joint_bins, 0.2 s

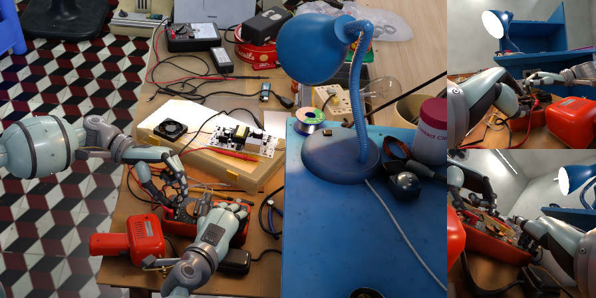R joints 29 10 -50 80 -41 -27 71, 659 41 35, 67 27 -69, 66 22 72, 0, tips 65 91 85, 23 60 117, 6 63 123, -12 58 118. L joints 39 29 -33 55 128 -63 -67, 618 156 60, -2 -78 -62, -58 52 -63, 15, tips 17 -27 123, 15 -69 126, 6 -43 73, -10 -41 66. Torso joints 250. Camera -59 -654 1029, 55 55 -62, 74 -67 6

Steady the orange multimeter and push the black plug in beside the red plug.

128 128 128 128 128 128 128 0 128 128 128 128 128 128 128 128 128 128 128 128 127 135 125 144 121 137 136 81 128 129 128 128 128 128 128 128 128 128 128 128 128
